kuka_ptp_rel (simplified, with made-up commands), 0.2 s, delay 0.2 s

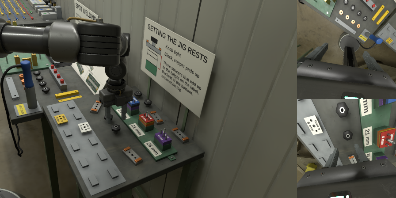R joints 101 61 -119 103 -73 -1 63, 455 -477 90, -2 -6 -100, 92 -39 0, 51. L joints 127 28 -88 136 -78 36 -157, 352 160 349, 0 0 -100, 0 -100 0, 110. Torso joints 785. Base. Camera -126 -1008 683, 70 48 -53, 61 -79 10

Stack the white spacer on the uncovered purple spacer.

R: PTP_REL {A1 -1.32, A2 -2.41, A3 -0.52, A4 7.53, A5 1.52, A6 -3.95, A7 10.01}
L: PTP_REL {A1 0.78, A2 0.21, A3 0.57, A4 -0.66, A5 -0.51, A6 1.30, A7 -0.70}
SET_torso({t1 -7.9})
